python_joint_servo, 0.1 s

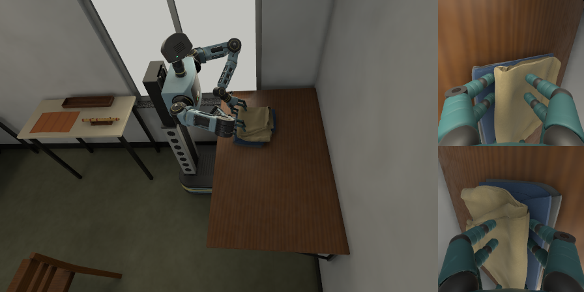R joints 98 29 -132 140 -151 81 128, 372 -105 63, 62 0 -79, -79 1 -62, 49, tips 18 -31 131, 19 34 131, -19 33 131, -19 -30 131. L joints 95 24 -127 136 -148 83 126, 375 75 63, 62 0 -78, 78 0 62, 47, tips 18 31 131, 19 -33 130, -19 -33 130, -19 31 131. Torso joints 692. Base. Camera 487 -1120 1326, -16 57 -81, 99 9 -13
right.servo_j([1.710, 0.500, -2.300, 2.438, -2.629, 1.422, 2.229])
right.gripper.move(0.049)
right.move_thumb(0.018, -0.031, 0.131)
right.move_index(0.019, 0.034, 0.131)
right.move_middle(-0.019, 0.033, 0.131)
right.move_ring(-0.019, -0.030, 0.131)
left.servo_j([1.656, 0.411, -2.217, 2.368, -2.578, 1.456, 2.207])
left.gripper.move(0.047)
left.move_thumb(0.018, 0.031, 0.131)
left.move_index(0.019, -0.033, 0.130)
left.move_middle(-0.019, -0.033, 0.130)
left.move_ring(-0.019, 0.031, 0.131)
torso.move(0.692)
base.move(0.000, 0.000, 0.000)

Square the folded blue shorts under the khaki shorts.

right.servo_j([1.719, 0.502, -2.296, 2.443, -2.619, 1.423, 2.226])
right.gripper.move(0.060)
right.move_thumb(0.018, -0.035, 0.131)
right.move_index(0.019, 0.042, 0.131)
right.move_middle(-0.019, 0.043, 0.131)
right.move_ring(-0.019, -0.034, 0.131)
left.servo_j([1.666, 0.408, -2.219, 2.374, -2.569, 1.454, 2.212])
left.gripper.move(0.065)
left.move_thumb(0.018, 0.034, 0.131)
left.move_index(0.019, -0.047, 0.130)
left.move_middle(-0.019, -0.045, 0.130)
left.move_ring(-0.019, 0.034, 0.131)
torso.move(0.690)
